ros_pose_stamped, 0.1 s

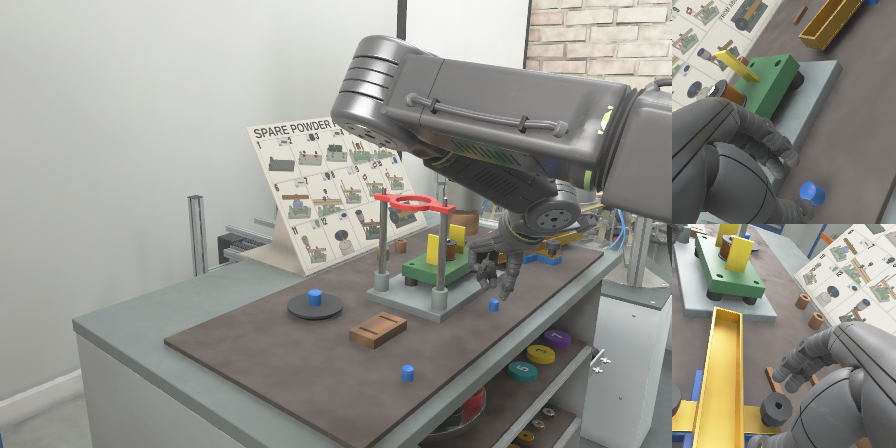R 471 -392 81, -14 27 -95, 66 75 12, 42, tips 13 12 104, 20 66 105, 5 66 105, -9 34 55, -18 33 50. L 384 -87 48, 5 -2 -100, -88 47 -6, 25, tips 12 -21 105, 20 -58 105, 5 -58 106, -8 -34 56, -17 -33 50. Base. Camera 29 688 397, 64 -71 -29, -75 -67 0
right_pose: {position: {x: 0.4709, y: -0.3921, z: 0.0808}, orientation: {x: -0.341, y: -0.927, z: -0.104, w: 0.115}}
right_gripper: {position: 0.0421}
right_thumb: {thumb_x: 0.0127, thumb_y: 0.0116, thumb_z: 0.1043}
right_index: {index_x: 0.0198, index_y: 0.0662, index_z: 0.1053}
right_middle: {middle_x: 0.0055, middle_y: 0.0665, middle_z: 0.1051}
right_ring: {ring_x: -0.0086, ring_y: 0.0339, ring_z: 0.0551}
right_little: {little_x: -0.0182, little_y: 0.0330, little_z: 0.0499}
left_pose: {position: {x: 0.3841, y: -0.0870, z: 0.0484}, orientation: {x: -0.513, y: 0.858, z: -0.023, w: 0.016}}
left_gripper: {position: 0.0246}
left_thumb: {thumb_x: 0.0122, thumb_y: -0.0206, thumb_z: 0.1047}
left_index: {index_x: 0.0200, index_y: -0.0577, index_z: 0.1054}
left_middle: {middle_x: 0.0049, middle_y: -0.0580, middle_z: 0.1057}
left_ring: {ring_x: -0.0083, ring_y: -0.0341, ring_z: 0.0557}
left_little: {little_x: -0.0174, little_y: -0.0331, little_z: 0.0503}
base: {forward: 0.0000, left: 0.0000, turn_left: 0.000}

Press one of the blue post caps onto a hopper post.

right_pose: {position: {x: 0.4594, y: -0.3979, z: 0.0862}, orientation: {x: -0.434, y: -0.879, z: -0.140, w: 0.140}}
right_thumb: {thumb_x: 0.0128, thumb_y: 0.0114, thumb_z: 0.1043}
right_index: {index_x: 0.0198, index_y: 0.0668, index_z: 0.1050}
right_ring: {ring_x: -0.0086, ring_y: 0.0340, ring_z: 0.0553}
right_little: {little_x: -0.0180, little_y: 0.0330, little_z: 0.0499}
left_gripper: {position: 0.0252}
left_thumb: {thumb_x: 0.0125, thumb_y: -0.0210, thumb_z: 0.1047}
left_index: {index_x: 0.0199, index_y: -0.0569, index_z: 0.1054}
left_middle: {middle_x: 0.0044, middle_y: -0.0588, middle_z: 0.1055}
left_ring: {ring_x: -0.0084, ring_y: -0.0341, ring_z: 0.0550}
left_little: {little_x: -0.0172, little_y: -0.0331, little_z: 0.0505}
base: {forward: 0.0001, left: -0.0001, turn_left: 0.000}
